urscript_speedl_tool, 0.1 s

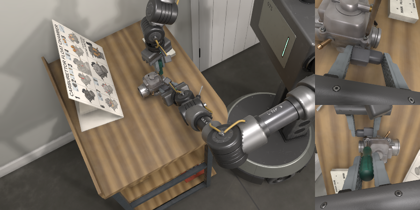R -114 1012 752, 0 100 0, -73 0 -69, 18. L -97 1156 741, -40 58 71, 87 0 49, 50. Base. Camera 1989, -10 86 49, 99 12 0

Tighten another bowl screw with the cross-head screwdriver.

speedl(in_tool([0.001, 0.000, 0.019, 0.00, 0.00, 0.00]), a=5) # right
rq_move(236) # right
speedl(in_tool([0.000, 0.000, 0.000, 0.00, 0.00, 0.00]), a=5) # left
rq_move(160) # left
set_base([0.000, 0.000, 0.00])
